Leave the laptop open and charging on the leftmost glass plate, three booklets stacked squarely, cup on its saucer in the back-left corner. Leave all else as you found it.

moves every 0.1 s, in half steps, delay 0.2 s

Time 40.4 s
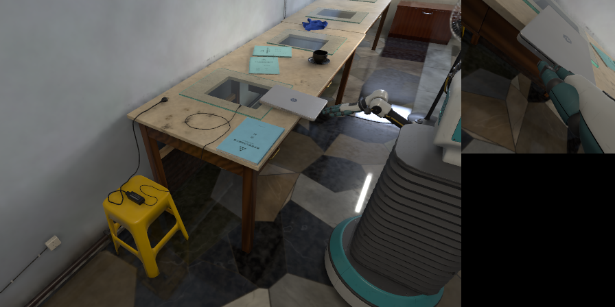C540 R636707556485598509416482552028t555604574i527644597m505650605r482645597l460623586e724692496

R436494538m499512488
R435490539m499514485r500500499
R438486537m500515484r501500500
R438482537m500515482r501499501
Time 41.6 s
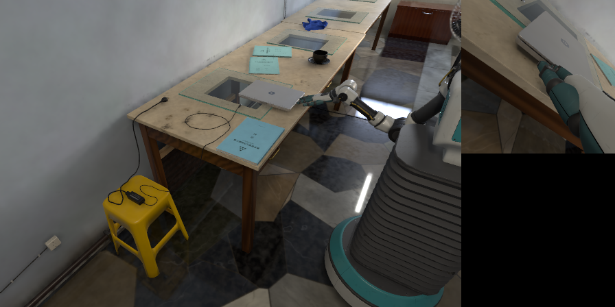C540 R605704576485598509417482552025t555604574i527644597m504644611r483647594l460623586e688687510

R430492542m500520474
R431488541m500520471r500493509
R433482540m500516475r500499501
R436482538m500512480r500502498
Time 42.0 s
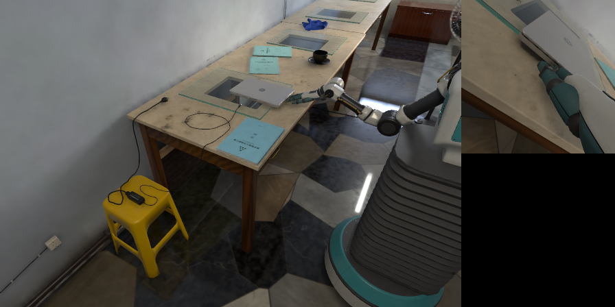C540 R592705584486599508416484552029t555604574i527644597m504652605r483644599l460623586e675680516

R440486536m500509483r500502497
R455492526m500503495
R496496500m500494510
R524484482i500501499m500492514r499504496
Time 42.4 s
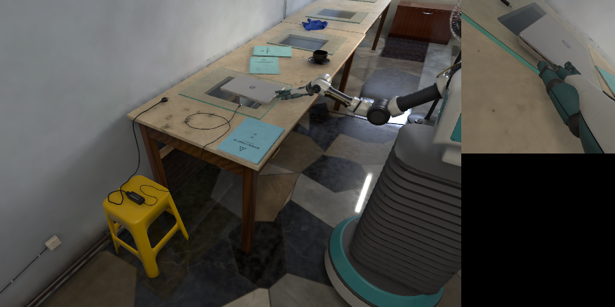C540 R578702593485599509416483552036t555604574i527644597m504666582r483643599l460623586e663669522

R536452478i500500499m500490515r499505495
R533424477499500498500r499503497
R528408480i500499500m500495506r500502498
R523422483
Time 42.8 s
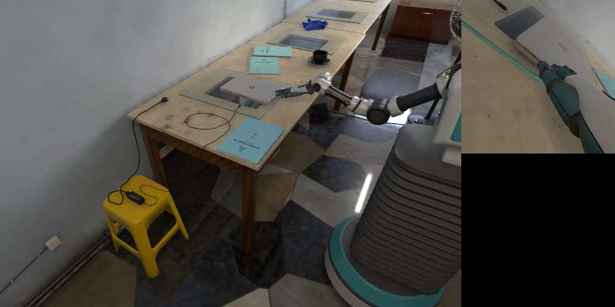C540 R580699592485598509417482552032t555604574i527644596m504658596r483643599l460623586e665670522

R512452490
hold
hold
hold
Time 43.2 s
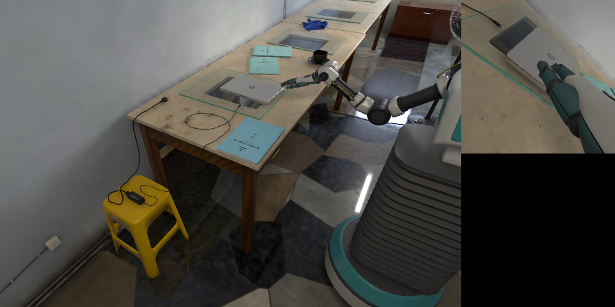C540 R584684589485598509417482552029t555604574i527643597m504653602r482645597l460623586e665670522

Rt507495502i500497504m500499501r500500501
Rt522473517i499489513m501490510r501483514l500496504
Rt518444535i498474522m501475518r503436522l505466518
Rt489418546i498471521m502461520r506403493l514428506
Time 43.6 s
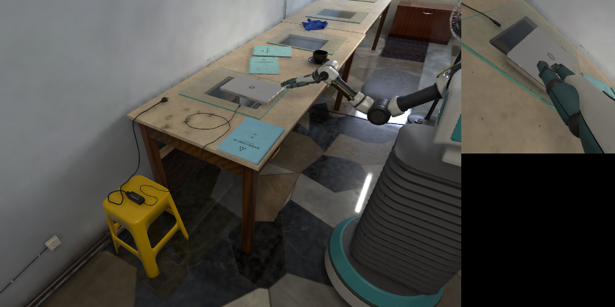C540 R584684589485598509417483552030t557603575i527643597m504653602r482645597l460623586e665670522

Rt443409534i498476514m501464513r507417458l517424475
Rt443436517i499488506r503458451l510451459
Rt461464501l507486470
hold
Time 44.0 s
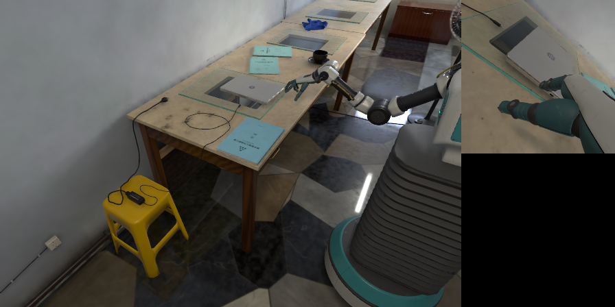C540 R584684589485598509417483552074t556523623i524610623m506615624r489549598l472553594e665670522

R503496501t495502500i500497501m500495501r500500495l501501494
R514494526504500495500t497512500i500485501m500487500
R532492558509502487500t498512501m500487500
R546490577512504485500t499512500i500489500m500488500
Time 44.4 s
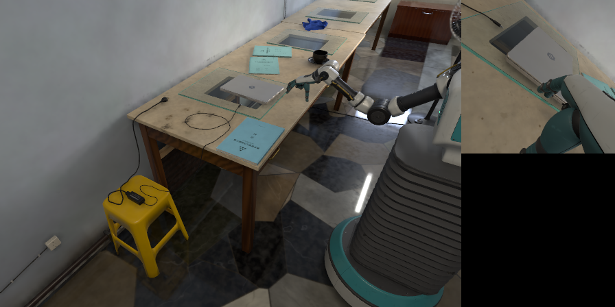C540 R584684589485598509417483552096t517489624i524605624m506606625r490540569l478539563e665670522

R553492580511506484500t500512500i500490500m500488500
R555490579511506484500t500511500i500488500m500488500
R556490578509506485500t500510500m500489500
R559490574509506485500t500509500i500496500m500495500r500500499
